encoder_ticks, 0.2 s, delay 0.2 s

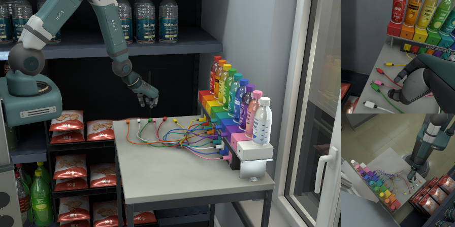R joints -4 34 132 -22 47, 530 70 105, 11 45 -89, 84 -52 -16, 9, tips 14 30 124, 16 64 126, 7 43 74. Torso joints 733. Base. Camera -174 -1384 752, 45 80 -39, 87 -48 1
2000,2437,3545,1794,2580,9,14,30,124,16,64,126,7,43,74,733,0,0,2048

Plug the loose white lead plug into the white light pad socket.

1931,2538,3542,1651,2494,9,14,30,124,16,64,125,7,43,74,733,0,0,2048
